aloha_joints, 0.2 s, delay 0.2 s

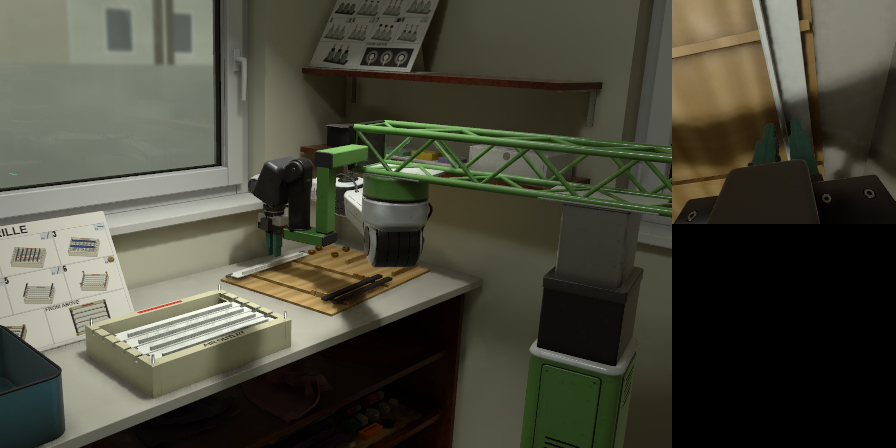R joints 50 94 -98 50 98 -86 -85, 927 -360 63, 0 0 -100, 100 -8 0, 16. Torso joints 263. Base. Camera -322 1280 678, 51 -82 -25, -84 -54 3
[0.868, 1.635, -1.708, 0.881, 1.705, -1.508, -1.482, 0.17, 0.263, 0.000, 0.000, 0.000]

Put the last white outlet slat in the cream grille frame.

[0.864, 1.591, -1.713, 0.874, 1.675, -1.477, -1.483, 0.17, 0.263, 0.000, 0.000, 0.000]
